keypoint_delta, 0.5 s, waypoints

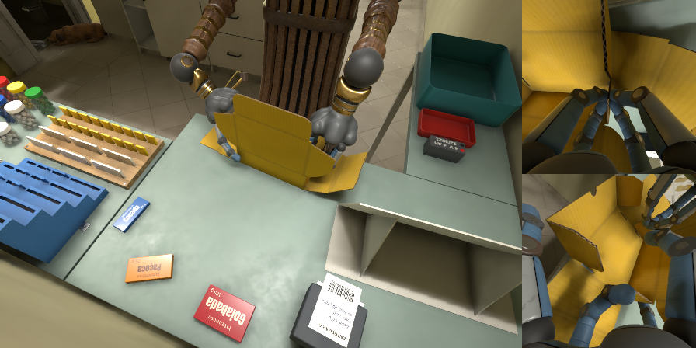R -23 623 587, 70 58 -41, -47 -5 -88, 195, tips 0 -136 166, 90 0 179, 0 102 179, 26 0 113. L 156 605 456, -25 94 -24, 92 30 24, 6, tips 0 13 178, 12 -1 179, 1 -13 179, -12 1 178. Base. Camera 1463, 1 82 58, 100 -1 0

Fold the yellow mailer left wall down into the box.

R509502499501495495505495503t500510506i500500500m500499500r500500500 L500501500494499499505502501t501495497i491504495m499508496r503497499
